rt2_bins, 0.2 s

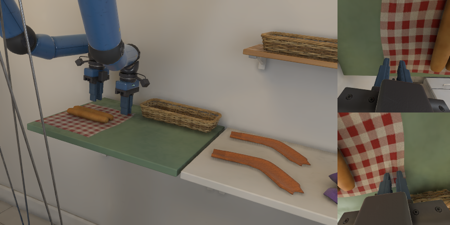R 570 -29 799, 0 0 -100, 100 1 0, 14. L 570 120 821, 0 0 -100, -99 15 0, 20. Base. Camera -545 -754 1234, 86 41 -31, 46 -88 10

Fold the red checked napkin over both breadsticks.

0 129 128 128 128 128 128 201 129 130 126 128 128 131 201 128 128 128
